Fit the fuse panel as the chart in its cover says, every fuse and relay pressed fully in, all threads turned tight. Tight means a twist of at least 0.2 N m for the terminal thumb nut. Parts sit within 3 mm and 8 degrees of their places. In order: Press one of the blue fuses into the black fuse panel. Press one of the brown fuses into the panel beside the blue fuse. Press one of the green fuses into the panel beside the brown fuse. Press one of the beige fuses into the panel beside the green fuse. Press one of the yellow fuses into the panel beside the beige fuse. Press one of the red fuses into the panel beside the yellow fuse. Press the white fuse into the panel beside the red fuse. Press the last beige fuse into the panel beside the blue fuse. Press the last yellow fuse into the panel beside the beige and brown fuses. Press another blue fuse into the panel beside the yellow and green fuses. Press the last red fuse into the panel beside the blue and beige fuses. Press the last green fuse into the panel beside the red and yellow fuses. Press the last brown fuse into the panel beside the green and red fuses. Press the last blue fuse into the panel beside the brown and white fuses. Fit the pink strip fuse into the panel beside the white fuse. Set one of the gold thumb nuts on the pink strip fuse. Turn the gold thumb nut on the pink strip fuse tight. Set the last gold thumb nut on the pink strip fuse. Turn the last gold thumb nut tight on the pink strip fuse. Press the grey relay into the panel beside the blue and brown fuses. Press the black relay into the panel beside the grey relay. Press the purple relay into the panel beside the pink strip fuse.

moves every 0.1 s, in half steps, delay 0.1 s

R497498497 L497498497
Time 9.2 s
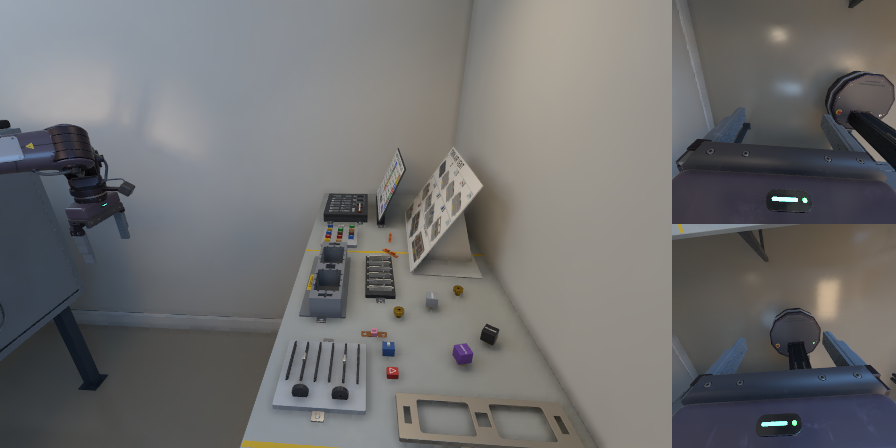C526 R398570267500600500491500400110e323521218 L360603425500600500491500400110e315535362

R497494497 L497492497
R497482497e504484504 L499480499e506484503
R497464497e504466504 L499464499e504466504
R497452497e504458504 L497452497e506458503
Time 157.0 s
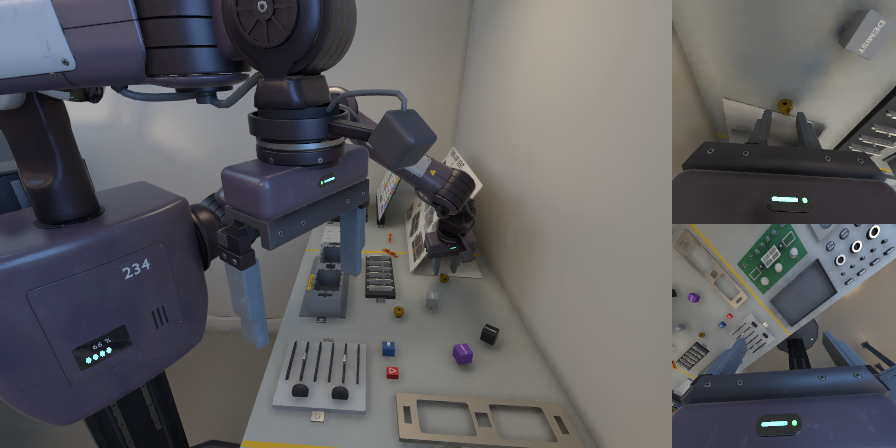C526 R493551306500600500436500423110e403502308 L570630434509595530400509501035e497527425

L497514500
hold
hold
hold
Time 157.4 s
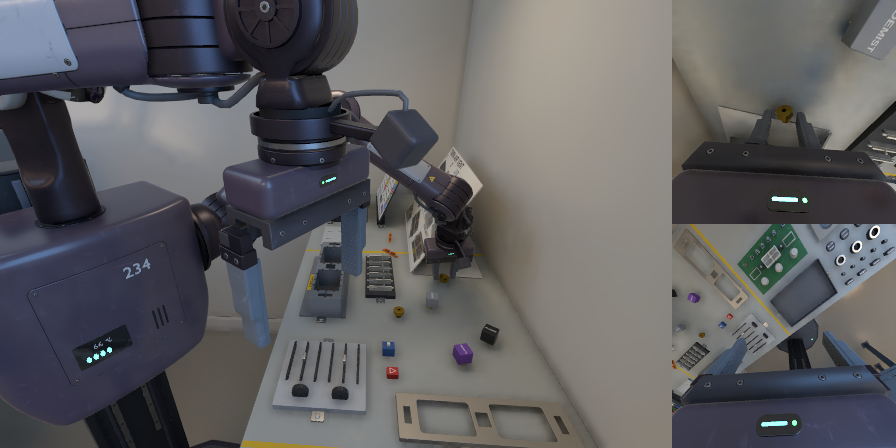C526 R493551306500600500436500423110e403502308 L570633435510595530401509503035e498528425

L497498500504498499500
L497498500510496499500
L496500499516494501500
L497498497520492500503
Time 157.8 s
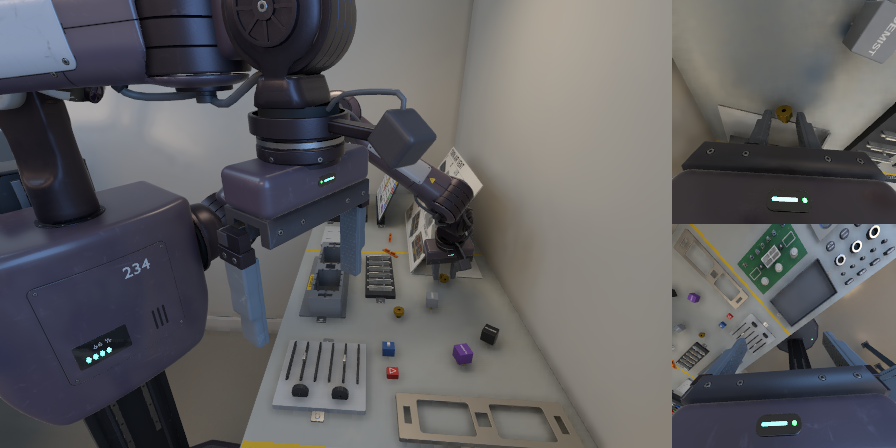C526 R493551306500600500436500423110e403502308 L570633435510594533401510502035e499528424

L497498497524490502500
L497498497527488504500
L497500497528488506500e541534442
L497500497527486507500e541546448
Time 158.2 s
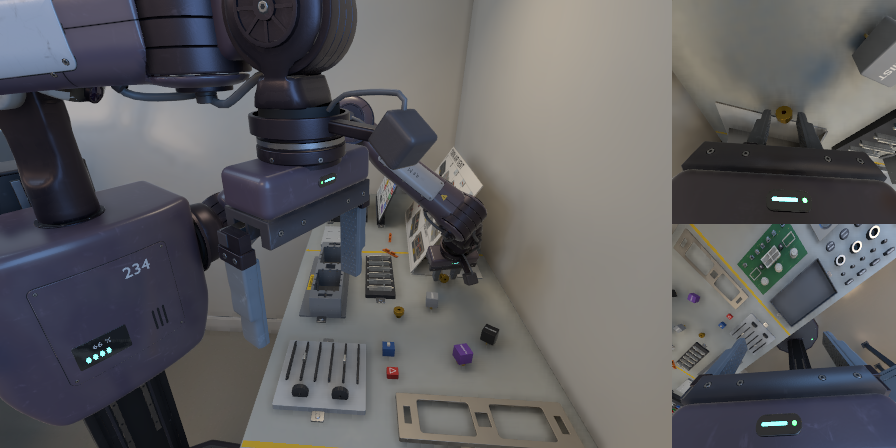C526 R493551306500600500436500423110e403502308 L570634434505587549400508496038e505530413

L496500499525484509500
L496498499523484509500
L497498497518486510500
L496498496514490509500
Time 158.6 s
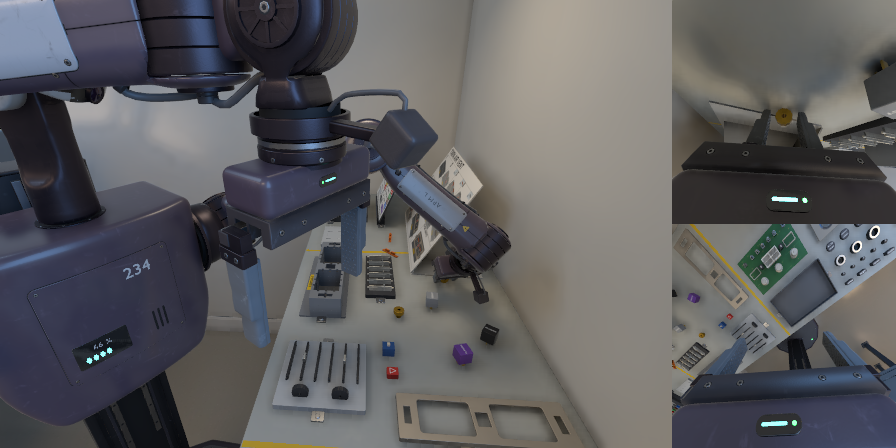C526 R493551306500600500436500423110e403502308 L570634434492574566401503485038e514541397

L496498499507494504500
L496498501
hold
hold
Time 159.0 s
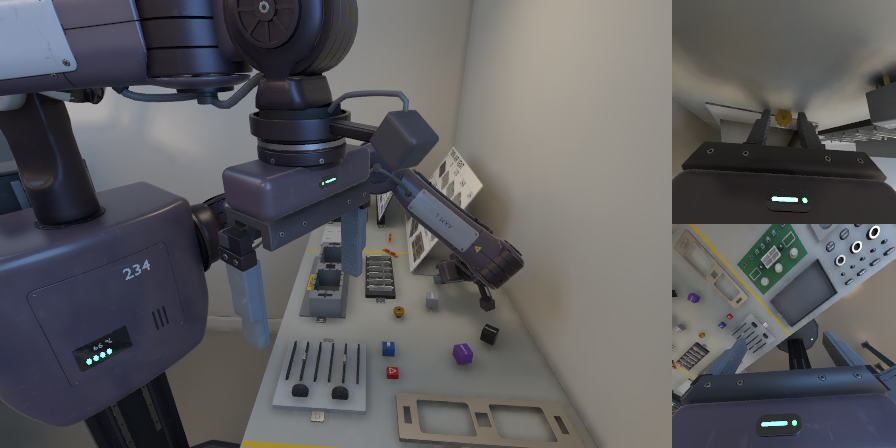C526 R493551306500600500436500423110e403502308 L570634433487571569402500481038e516544393

hold
hold
hold
L497496500501500499462
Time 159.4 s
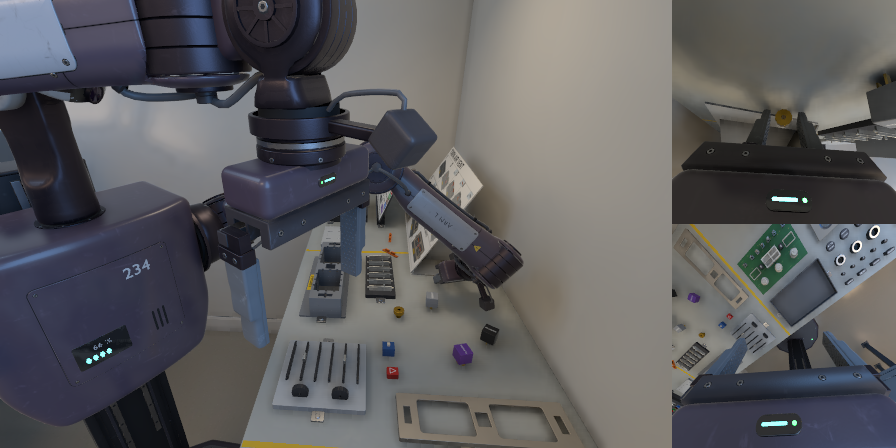C526 R493551306500600500436500423110e403502308 L570634433487571569402500481038e516544393

hold
hold
hold
hold
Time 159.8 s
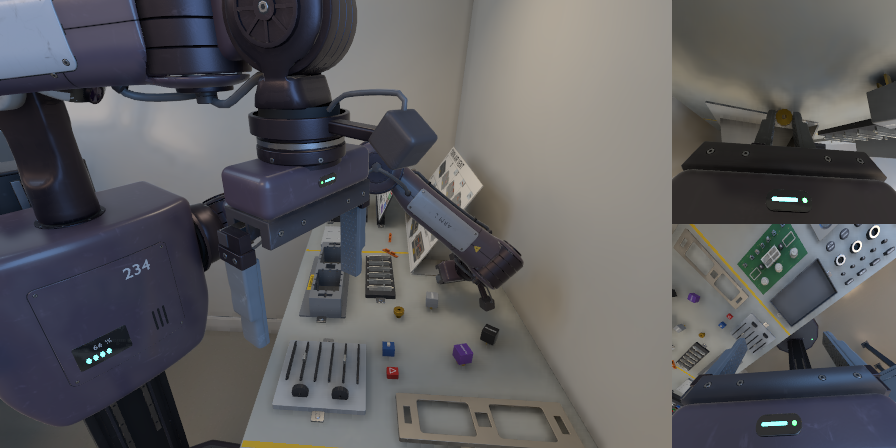C526 R493551306500600500436500423110e403502308 L570634433487571570402501481024e516544393

hold
L497496500
L497484500
L497466500
L494442500
L493424499499498501500
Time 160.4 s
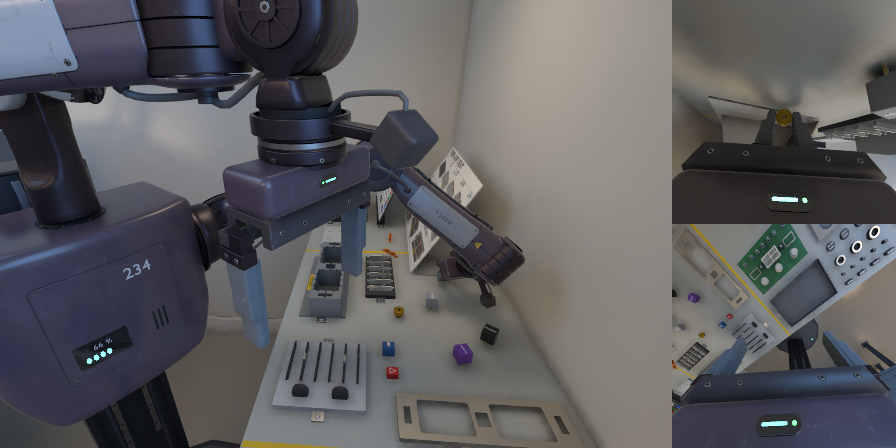C526 R493551306500600500436500423110e403502308 L570631433487571570402501481023e515542393

L484416490492494500500
L473420479482488496500
L452444463465476490500e456438546
L435470449451466484500e442436575
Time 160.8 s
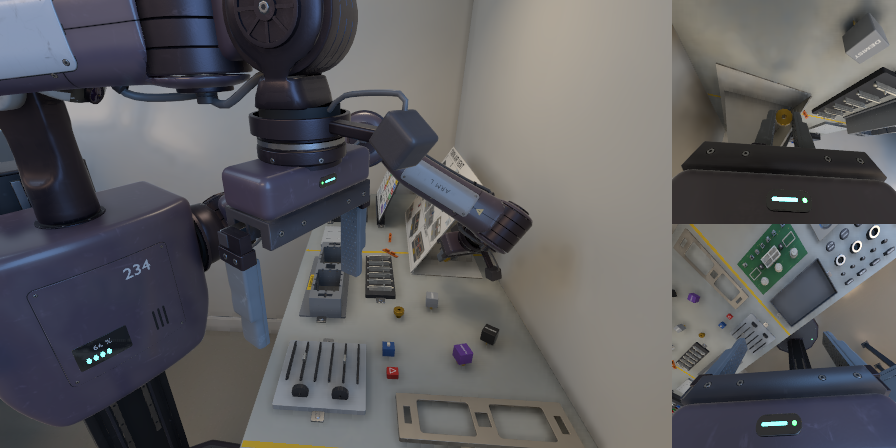C526 R493551306500600500436500423110e403502308 L568614431485576564403500477023e509531397

L432490443446464480500e433450603
L439500445452466480500e434474613
L455502455463474483500e444490589
L470502467476484487500e460500562
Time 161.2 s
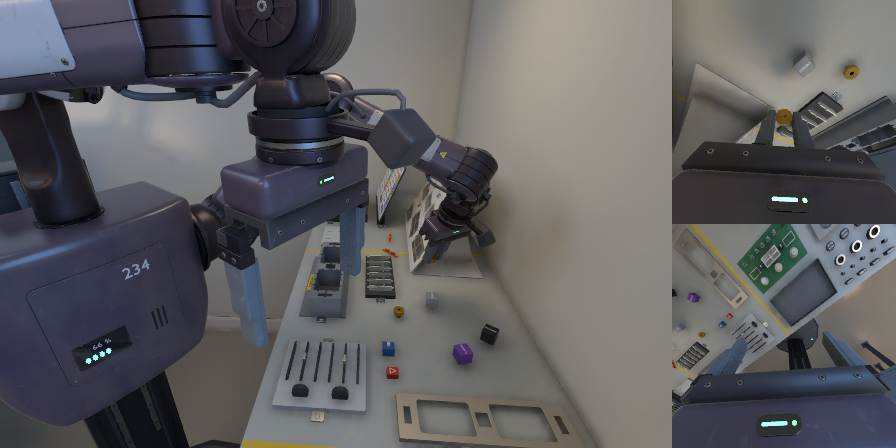C526 R493551306500600500436500423110e403502308 L554611419486595528412501453023e494520418

L485500482487492493500
hold
hold
hold
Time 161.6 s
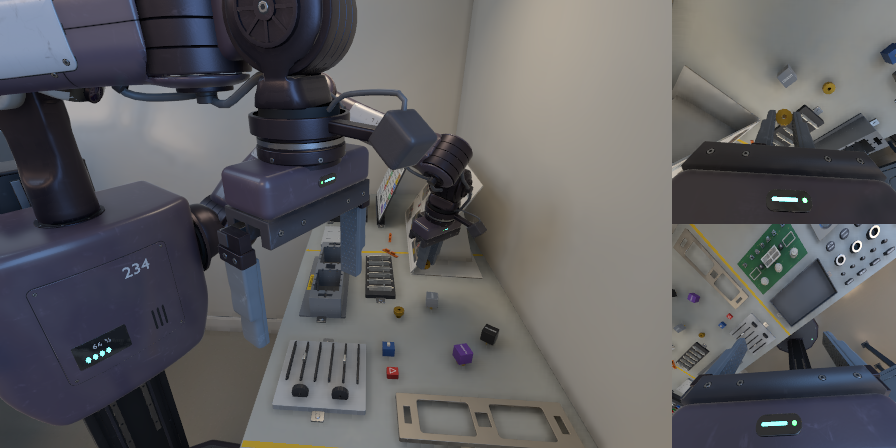C526 R493551306500600500436500423110e403502308 L551611415491598516416500446023e488520427

L496498501
hold
B498502505
B491509517
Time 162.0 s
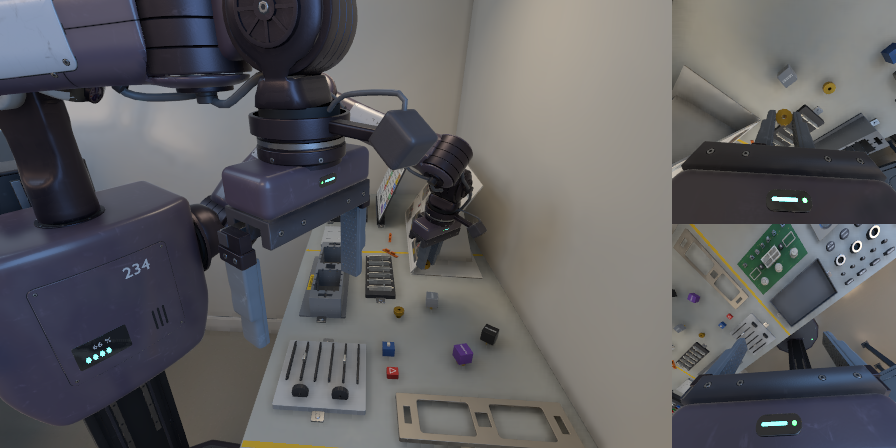C526 R493551306500600500436500423110e403502308 L551611415491598516416500446023e488520428

B482519534
B473527550
B468531560
B466533563
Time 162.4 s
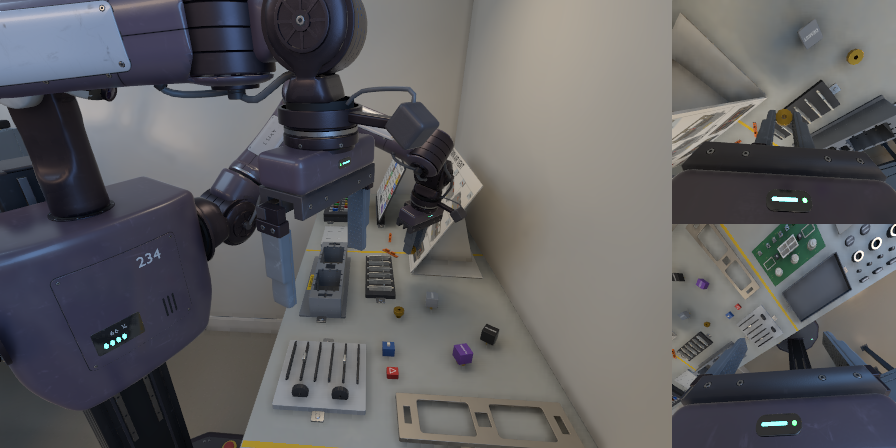C526 R497551324500600501444500417110e407502319 L544611438489598516421501439023e480520446

B468531559
B473526550
B481518537
B490509519
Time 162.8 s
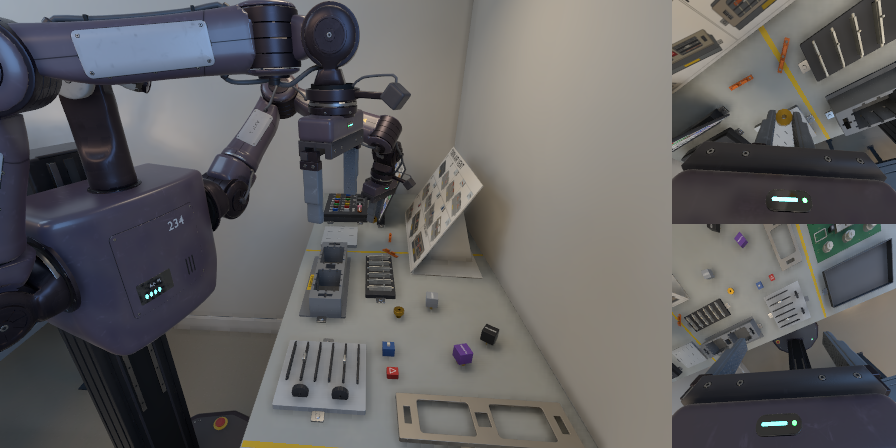C526 R498551364500600499460499409110e411502340 L525612484487598512433500426023e461520479

hold
hold
hold
hold
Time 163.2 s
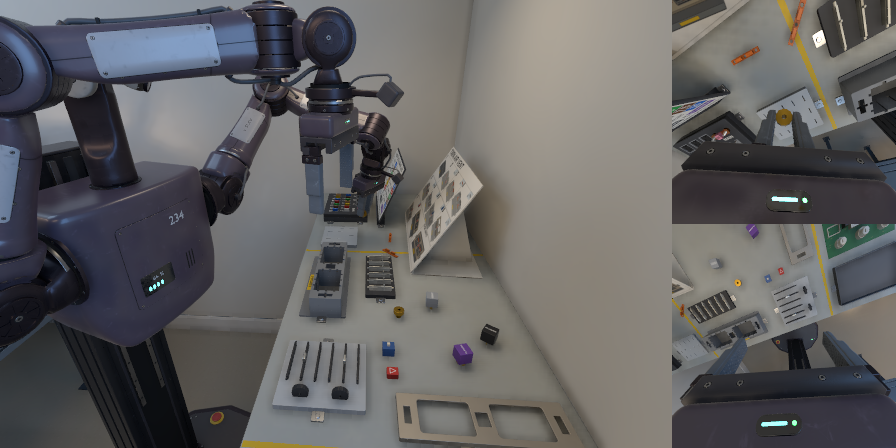C526 R498551369500600500462500407110e412502344 L520611490486598512436501423023e457520484

hold
hold
hold
hold
